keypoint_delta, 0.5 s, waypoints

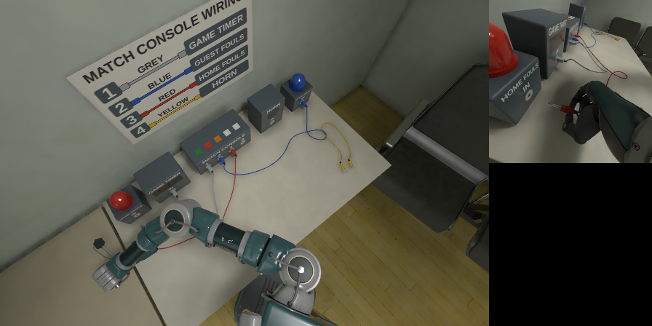R -423 1006 108, -22 91 35, 83 -1 56, 3, tips 18 34 106, 18 58 107, 6 45 63, -10 43 56, -22 42 51. Base. Camera 1042, -4 92 38, 100 4 0

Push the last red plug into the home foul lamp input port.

R491506513503499502496499497t501504498i501496498m500499501r500500500l501500501 B500500500
